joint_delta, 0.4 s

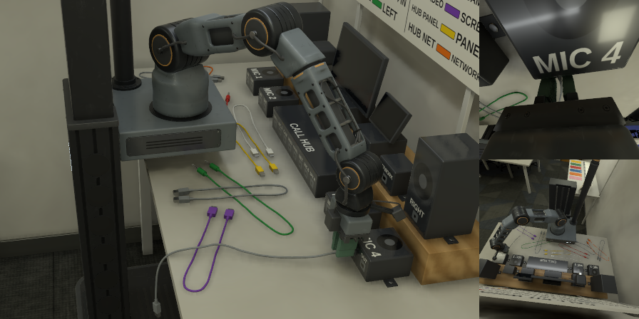R joints 61 61 76 -3 45 -57, 313 -478 39, -5 1 -100, -3 -100 -1, 14. Torso joints 541. Base. Camera -219 -1439 889, 25 82 -51, 96 -27 4

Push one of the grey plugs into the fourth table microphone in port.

R493504491509500498487 B500500501
